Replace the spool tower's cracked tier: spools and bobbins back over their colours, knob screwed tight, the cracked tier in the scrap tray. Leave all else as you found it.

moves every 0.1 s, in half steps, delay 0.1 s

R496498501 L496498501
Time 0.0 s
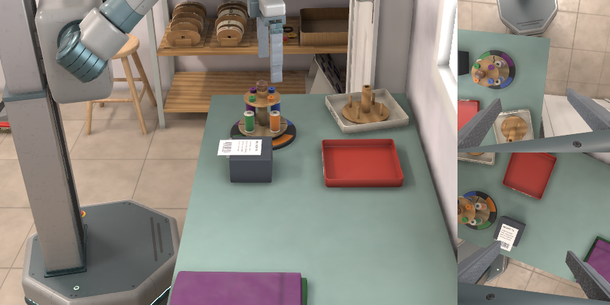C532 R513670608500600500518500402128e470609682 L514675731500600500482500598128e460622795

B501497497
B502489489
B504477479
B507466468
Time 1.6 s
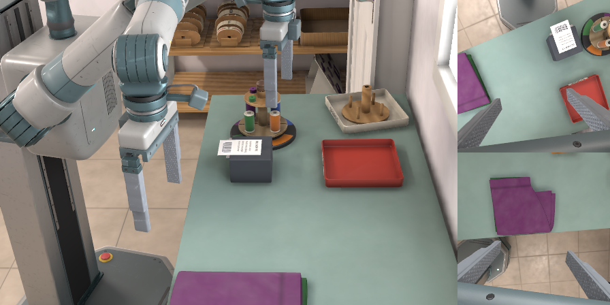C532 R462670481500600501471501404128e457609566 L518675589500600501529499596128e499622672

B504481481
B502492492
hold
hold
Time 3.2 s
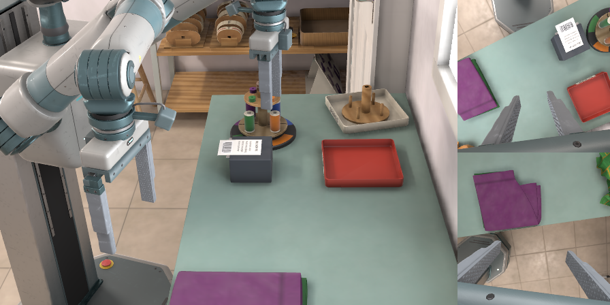C532 R451670467500600500465500406128e451609552 L513679586500600500535500594052e503622667

L495532638e511518636
L493532639e507526636
L493532639e502530633
L493532639501500502500e495534634
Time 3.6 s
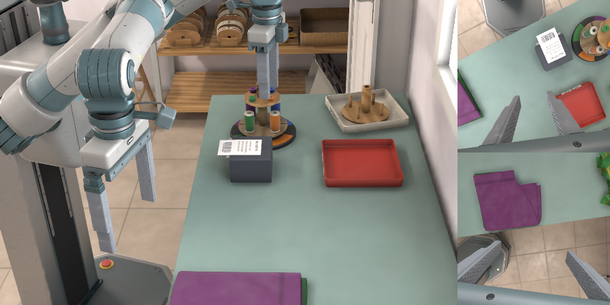C532 R451670467500600500465500406128e451609552 L512684608501600500535500594052e505625690

L492532637e488538632
L492532637e483542629
L492532637e476544628
L494532636e470548628
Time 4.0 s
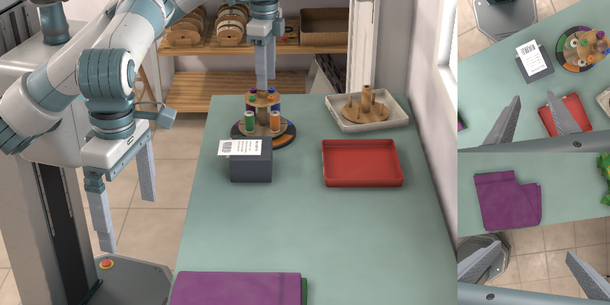C532 R451670468500600500465500406128e451609552 L511690630500600499535501594052e503630712

L494532636e462550624
L492532637e457556622
L492532637e450558620
L492532637e443562619
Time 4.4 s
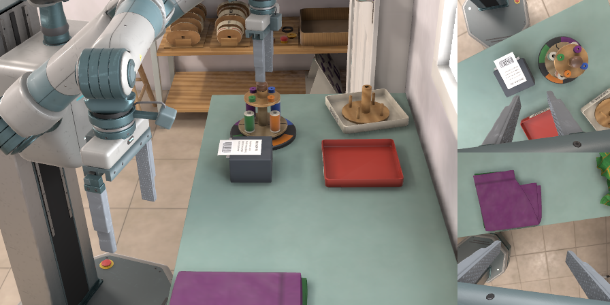C532 R451670468500600500465500406128e451609552 L511695652500600499535501594052e497638733

L492532637e436564612
L493532632e433566603
R497500499 L494528613
L494522589
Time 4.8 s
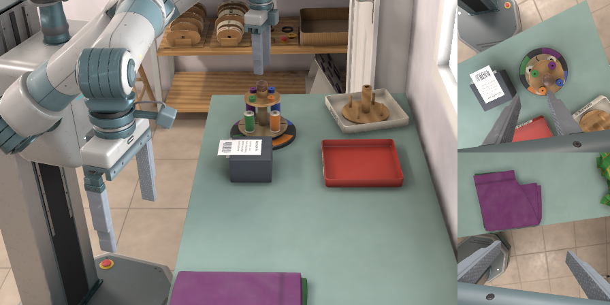C532 R451670468500600500465500406128e451609552 L510701675500600499535501594052e487649753

L496512555
hold
hold
hold
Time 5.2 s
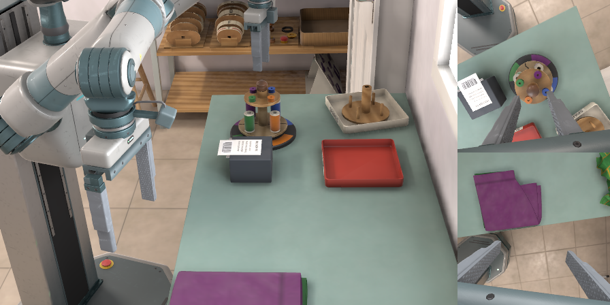C532 R451670468500600500465500406128e451609552 L509703684500600500535500594052e480655761

hold
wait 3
L495496498
L495494498
hold
